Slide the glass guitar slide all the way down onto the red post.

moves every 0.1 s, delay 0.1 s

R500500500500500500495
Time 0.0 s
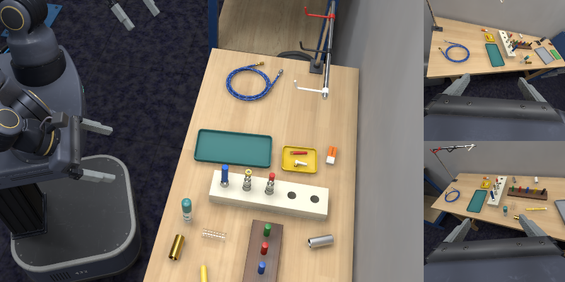C554 R449713397577562517515508402110e354643438 L458713508558561446452472417110e357641556

R504502499497495500500
R510504498491488500488
R517507496486481500500
R522509496481474499485
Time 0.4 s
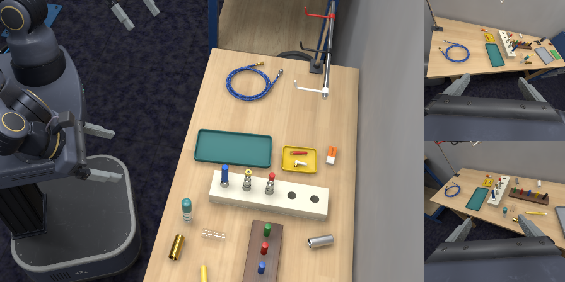C554 R453715397573564522532496405098e358641429 L458713508558561446452472417110e357641556

R524510495479471499500
R525510495478471499493
R524511495478471499500
R523511494479471500492
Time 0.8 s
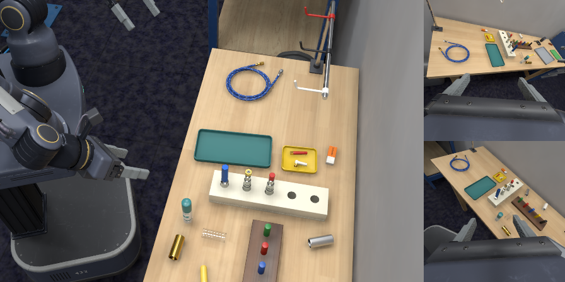C554 R464719394562572530568469434083e370639414 L458713508558561446452472417110e357641556

R523512493478471500500
R523513493478471499493
R523514494479471499500
R523515493479471499492
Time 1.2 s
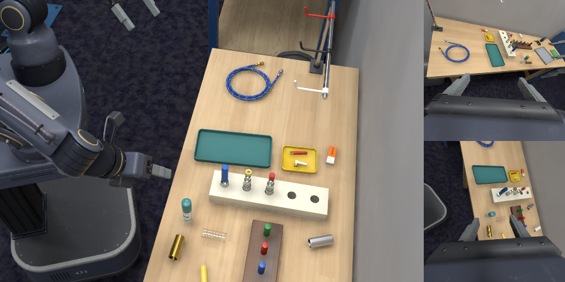C554 R474725391548582530588455483068e385639405 L458713508558561446452472417110e357641556

R523516492478471499500
R524518492477471499496
R524520492478471499500
R524522492478470499500
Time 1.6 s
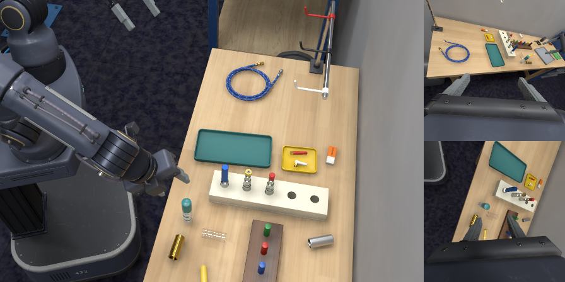C554 R485734388537591520583458537056e400641400 L458713508558561446452472417110e357641556

R524524491478471499500
R524527491478471499500
R525532491478471499500
R525538491478471499500
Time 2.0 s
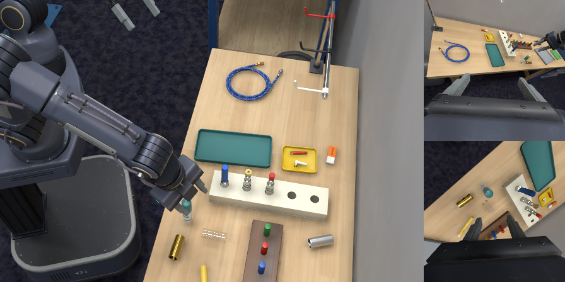C554 R496746383532595505555477580056e415646397 L458713508558561446452472417110e357641556

R523541492480474499500
R519541493483478500500
R513535495489486500500
R509528496495494499500 L498499500
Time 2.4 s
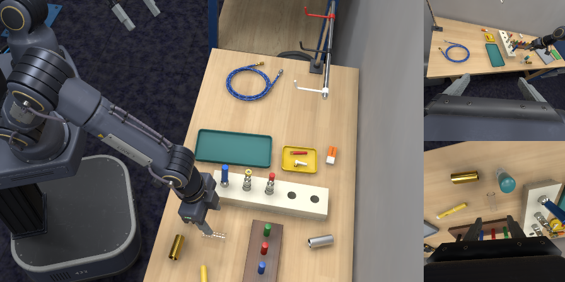C554 R505764380532594492525499597056e431654396 L458713508558561446453472417110e357641556

R504518498
hold
R499500500
hold
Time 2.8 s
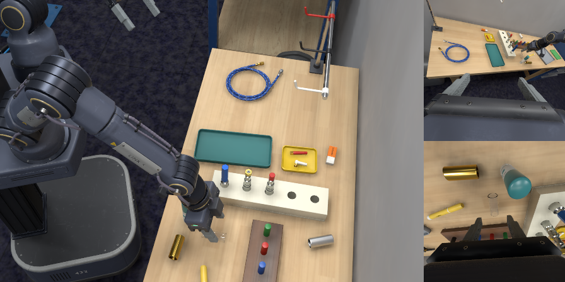C554 R506769380533594492524500597056e434656396 L458713508558561446452472417110e357641556

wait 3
R498498500
hold
hold
R499501501500500500491
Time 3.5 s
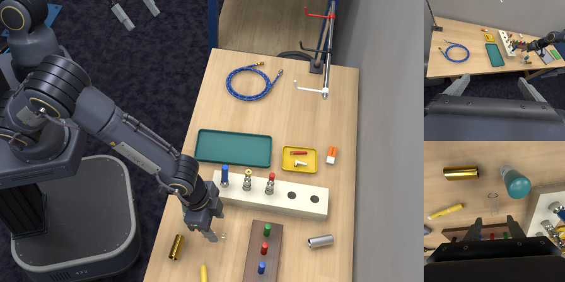C554 R506768380533594492524500597056e434656396 L458713508558561446452472417110e357641556

R499510501
R499521500500500500486
R499525500
R499522500500499500500
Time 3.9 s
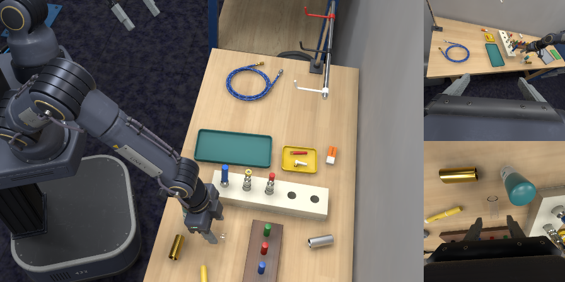C554 R506775380533594492524500597042e439660395 L458713508558561446452472417110e357641556

R499516501
R499511501
R499505500
hold
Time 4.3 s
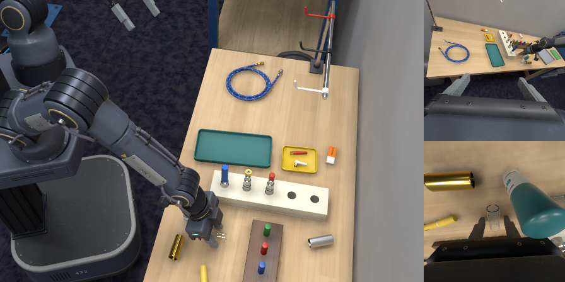C554 R506781380533594492523500597042e441663394 L458713508558561446452472417110e357641556

hold
R499499501500500499473
hold
R499499500500500500500
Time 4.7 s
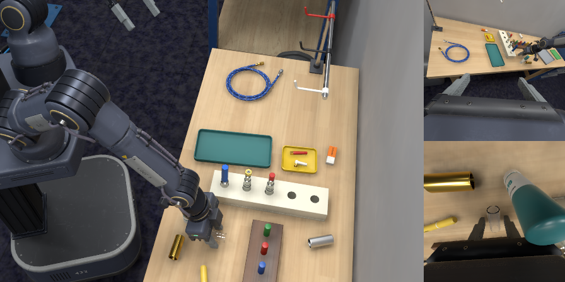C554 R506782380534594492523500597042e441663394 L458713508558561446452472417110e357641556

hold
hold
hold
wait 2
R499487500
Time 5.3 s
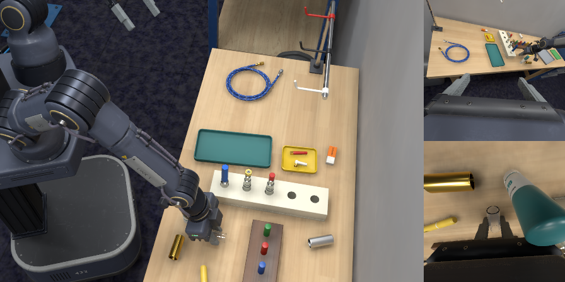C554 R506782380533594492523500597024e441663394 L458713508558561446452472417110e357641556

R499474500
R499462501
R499455501
R499453501
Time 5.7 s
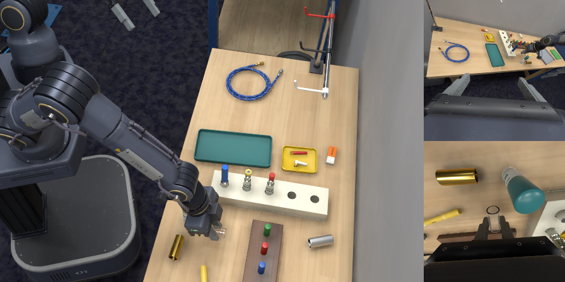C554 R506769380533594492523500597024e433655396 L458713508558561446452472417110e357641556

R499457501
R500463500
R500470500
R499482500
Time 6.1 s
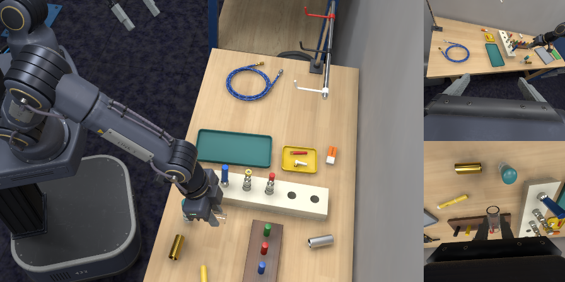C554 R506752380533594492523500597024e424649397 L458713508558561446452472417110e357641556

R499494500
hold
hold
R502500500506507499500
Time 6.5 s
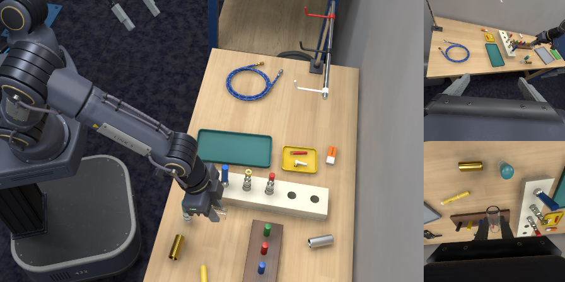C554 R506749380533594492523500597024e424649397 L458713508558561446452472417110e357641556

R505501500514514498500
R508502499520520498500
R510502499524523498500
R511502499526525497500
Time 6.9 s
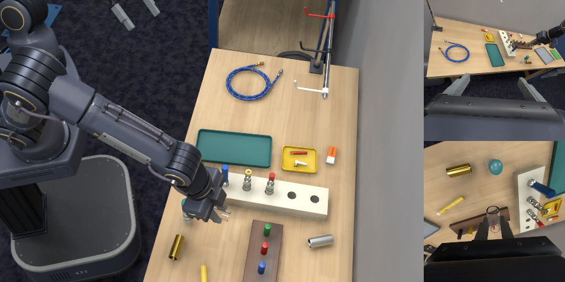C554 R509750380535593505545478587024e426652393 L458713508558561446452472417110e357641556

R512501498526526497500
R512500498526526497500
R512500498526526497500e500513481
R512500498525525497500
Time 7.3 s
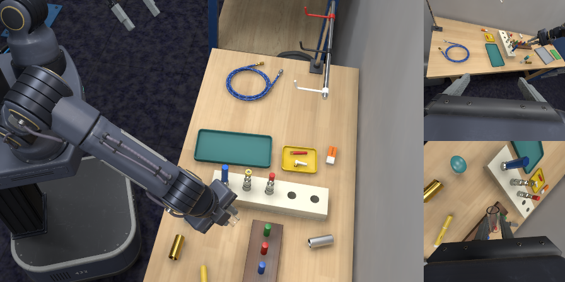C554 R514751379544587523568451554024e427656388 L458713508558561446452472417110e357641556

R513500497526526496500
R513500497526526496500
R512500496525526497500
R513500496526526497500
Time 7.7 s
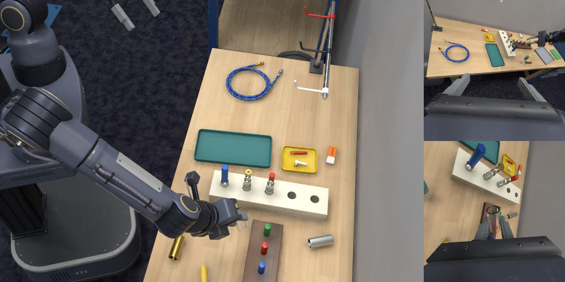C554 R521751377561571535576436496024e427663379 L458713507558561446452472417110e357641556

R513500495526526497500
R512501494526526497500
R512501494526526497500
R512502494525526497500
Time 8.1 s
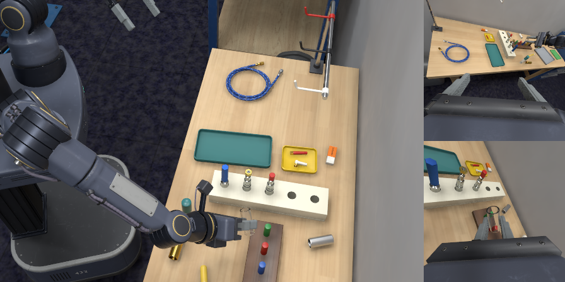C554 R527752374578554532562445444024e426669372 L458713507558561446452472417110e357641556

R512502493525526497500
R512503493525525497500
R511505493525525497500
R510506493524524497500
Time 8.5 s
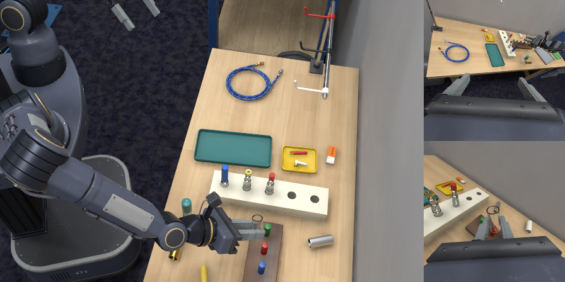C554 R532754372589542520535468412024e424674367 L458713507558562446452472417110e357641556

R508507493520521497500
R507508494515516498500
R505508495509510499500
R502504497504505499500
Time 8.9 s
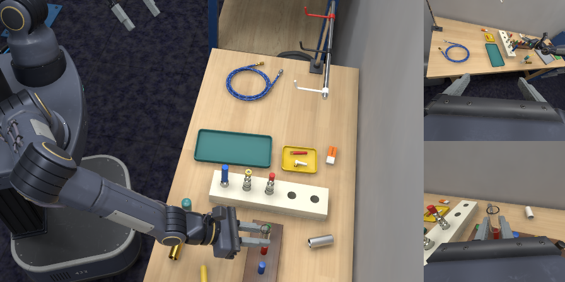C554 R536758368594535503504498400024e429680365 L458713508558562446452472417110e357641556

hold
hold
hold
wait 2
R500497501
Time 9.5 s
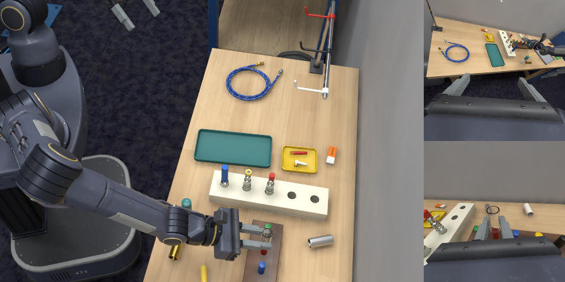C554 R537759368594534501501500400024e429681366 L458713507558561446452472417110e357641556

hold
hold
hold
R499500500
R499503501
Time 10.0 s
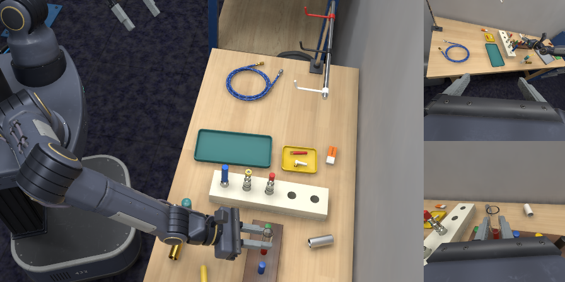C554 R537759368594534501501500400024e429681366 L458713507558561446452472417110e357641556

R499504501
R499504501
R499504500
R499504501
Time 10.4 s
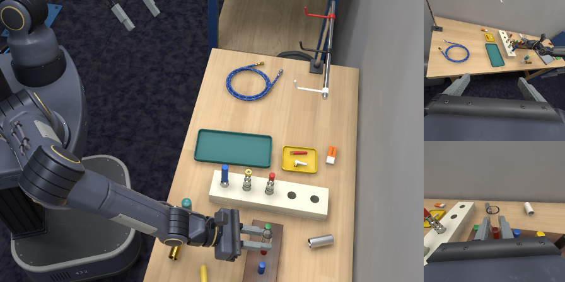C554 R537761368594534501501500400024e430682365 L458713507558562446452472417110e357641556

R499505501
R499505501
R499505500
R498504500
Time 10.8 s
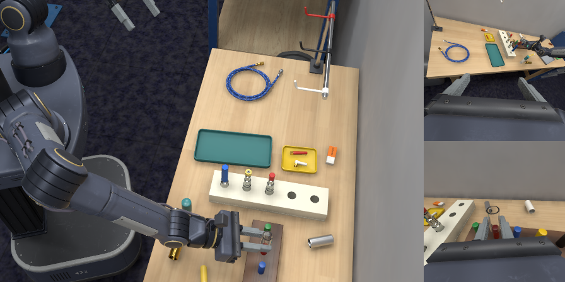C554 R537764368594534501501500400024e431684365 L458713507558562446452472417110e357641556

R498504500
R499504501
R500504501
R499504501
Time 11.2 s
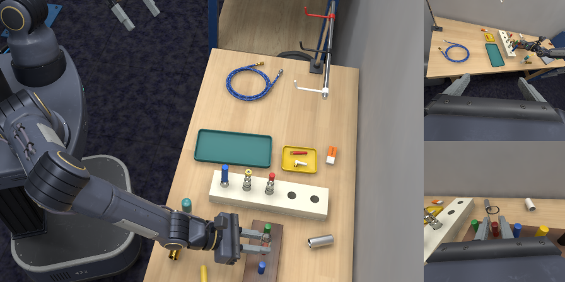C554 R537766368594534501501500400024e432686365 L458713507558562446452472417110e357641556

R499504501
R499504500
R499504500
R499505501
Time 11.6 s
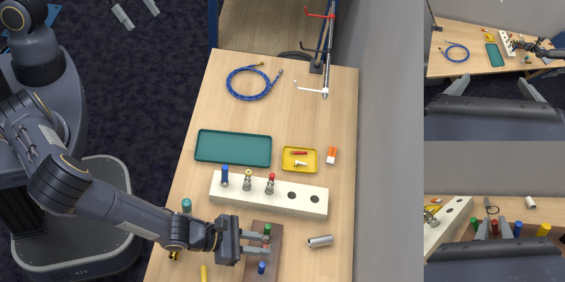C554 R537769368594534501501500400024e433688364 L458713507558562446452472417110e357641556

R499505501
R499505501
R499504500
R499504500
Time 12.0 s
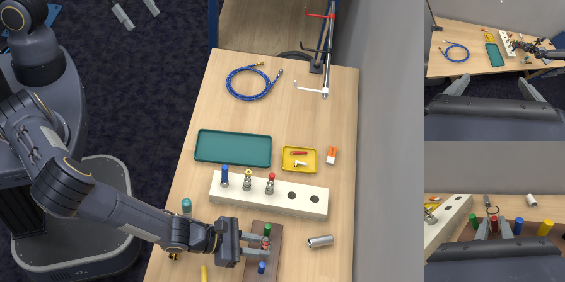C554 R537771368594534501501500400024e433689364 L458713507558562446452472417110e357641556

R499504501
R499503501
R499503501
hold
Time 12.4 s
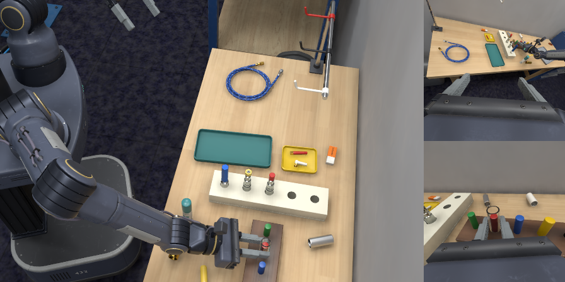C554 R537772368594533501501500400024e434691364 L458713508558561446452472417110e357641556

R499499501
hold
hold
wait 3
R499499500500500500512
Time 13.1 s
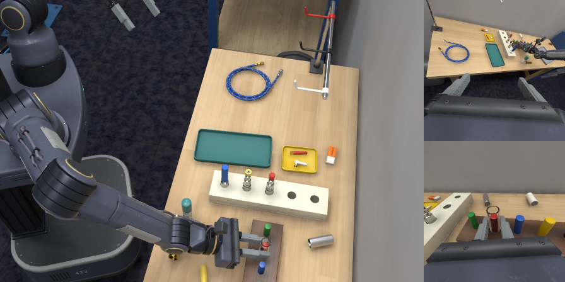C554 R537772368594534501501500400024e434690364 L458713507558562446452472417110e357641556

hold
hold
hold
hold
R499498501
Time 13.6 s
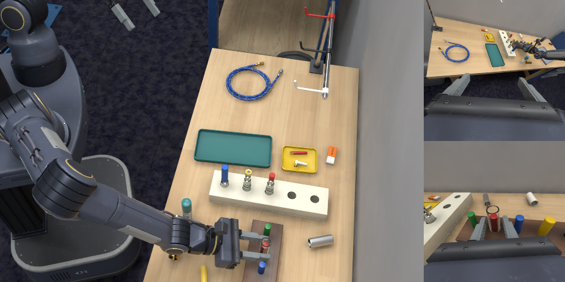C554 R537772368594534501501500400036e434690364 L458713507558562446452472417110e357641556

R495496501
R486491501
R477484500
R470476499
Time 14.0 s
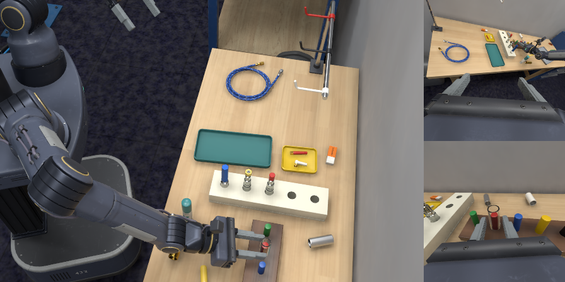C554 R532769368594534501501500400036e431685364 L458713507558562446452472417110e357641556

R468471500
R471470500
R476472501
R480475501
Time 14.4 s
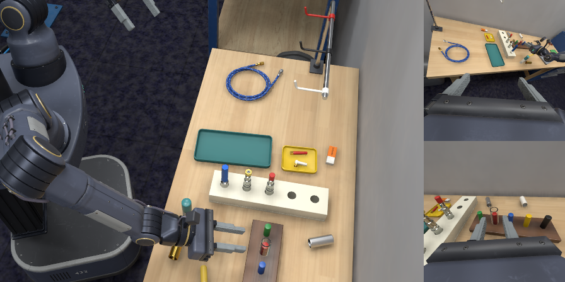C554 R520757368594534500501500400036e421672367 L458713507558562446452472417110e357641556

R485481500
R493490501
hold
hold
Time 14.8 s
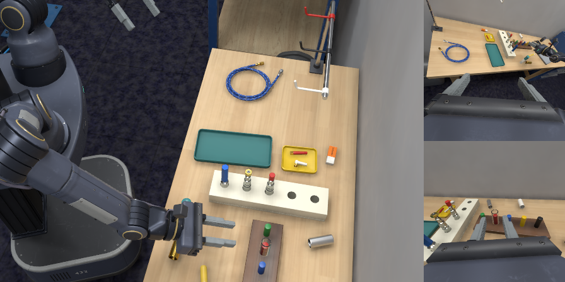C554 R516752368594534501501500400036e417667369 L458713508558561446452472417110e357641556

R499499500
hold
hold
hold
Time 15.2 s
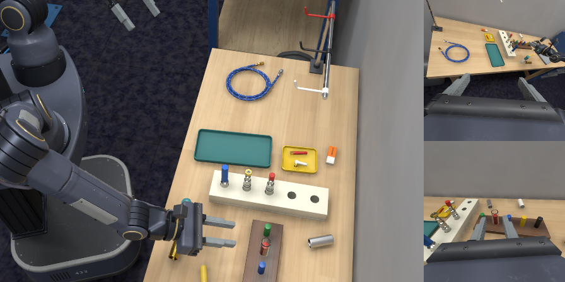C554 R516752368594534501501500400036e417667369 L458713508558561446452472417110e357641556

hold
hold
hold
hold
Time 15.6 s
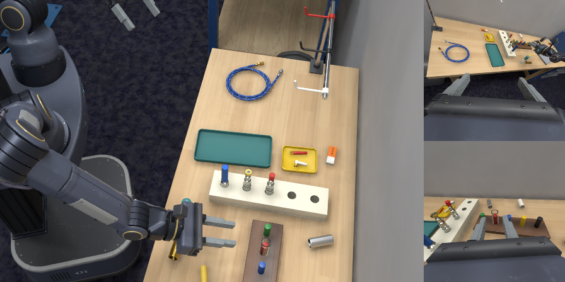C554 R516752368594534501501500400036e417667369 L458713508558561446452472417110e357641556

done
